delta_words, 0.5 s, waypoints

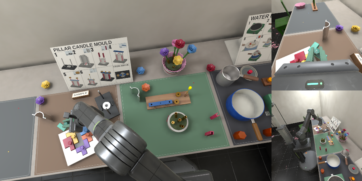R -405 878 158, -83 56 -4, -5 -1 100, 17. Base. Camera 1775, -4 93 36, 100 4 0

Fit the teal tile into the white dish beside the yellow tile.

R right 42 down 1 near 36 ccw 34 tipright 2 close 17 B500500500
